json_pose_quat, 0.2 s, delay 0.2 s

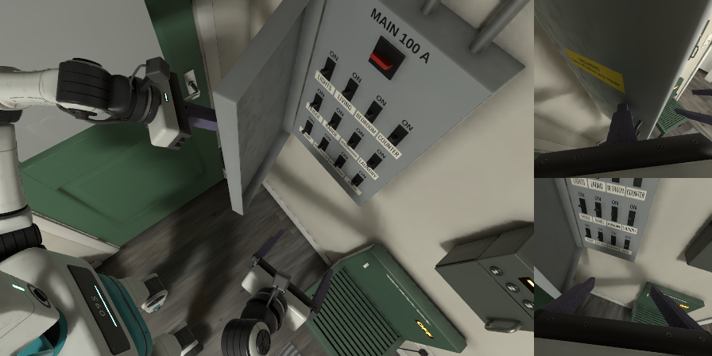R 553 -176 1222, 75 18 -64, 24 -97 0, 128. L 562 107 1399, 71 -27 -65, -35 -94 0, 0. Camera 396 -178 1906, 28 27 -92, 79 -61 6
{"right": {"position": [0.553, -0.176, 1.222], "rotation": [0.050, -0.899, -0.107, -0.422], "gripper": 0.128}, "left": {"position": [0.562, 0.107, 1.399], "rotation": [0.074, 0.894, -0.162, 0.412], "gripper": 0.000}}

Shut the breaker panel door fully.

{"right": {"position": [0.553, -0.175, 1.222]}, "left": {"position": [0.614, 0.037, 1.381], "rotation": [0.080, 0.877, -0.158, 0.446]}}
